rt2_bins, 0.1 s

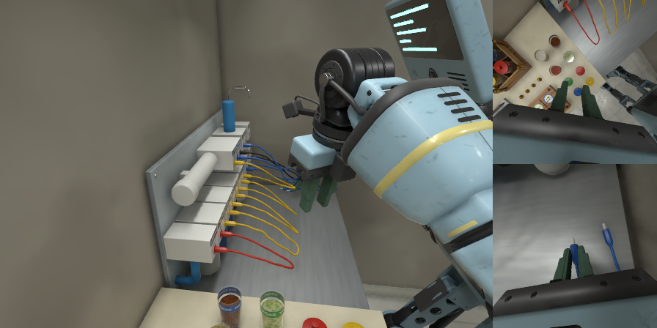R 465 -570 45, 61 9 -79, 15 -99 1, 13. L 450 273 458, 14 -21 -97, -82 -57 0, 26. Base. Camera 496 688 693, 15 -91 -38, -99 -15 -3

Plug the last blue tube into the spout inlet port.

0 123 130 142 127 133 126 254 128 128 128 128 128 128 195 128 128 128
